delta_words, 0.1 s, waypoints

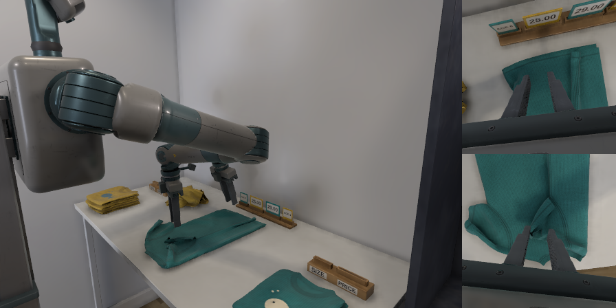R -216 485 1024, 3 100 2, 42 0 -91, 35. L -9 493 1241, 22 96 19, 62 1 -78, 35. Base. Camera 582, 0 22 98, 100 2 0

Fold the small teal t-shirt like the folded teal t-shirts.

R right 20 up 8 near 7 ccw 2 tipright 1 open 1 L left 29 up 6 away 18 tipnear 1 cw 2 tipleft 2 B500500500
